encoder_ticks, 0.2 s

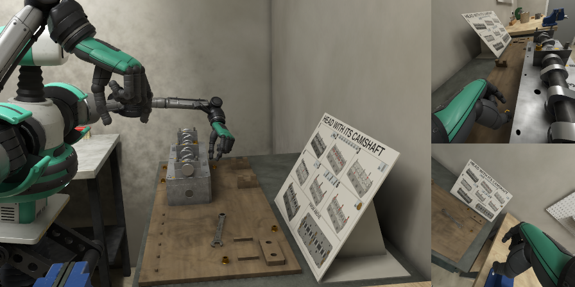R joints 112 86 -46 120 -81 108 -146, 348 -347 1215, 0 0 -100, 100 1 0, 30, tips 15 16 125, 15 78 126, 6 44 74, -10 40 66, -22 39 59. L joints 96 58 -98 45 143 -89 -64, 530 404 907, -33 -29 -90, -58 81 -5, 10, tips 15 -29 125, 16 -65 125, 6 -43 74, -10 -40 66, -21 -39 59. Torso joints 216. Base. Camera 466 -1036 1341, 5 97 -26, 100 -6 -5
3324,3032,1524,3409,1127,3277,382,30,15,16,125,15,78,126,6,44,74,-10,40,66,-22,39,59,3139,2704,931,2561,3671,1041,1325,10,15,-29,125,16,-65,125,6,-43,74,-10,-40,66,-21,-39,59,216,0,0,2048

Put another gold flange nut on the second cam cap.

3324,3032,1524,3409,1128,3277,382,30,15,16,125,15,78,126,6,44,74,-10,40,66,-21,39,60,3111,2697,938,2549,3676,1054,1304,10,16,-30,125,15,-65,125,6,-43,74,-10,-40,66,-21,-39,59,216,0,0,2048
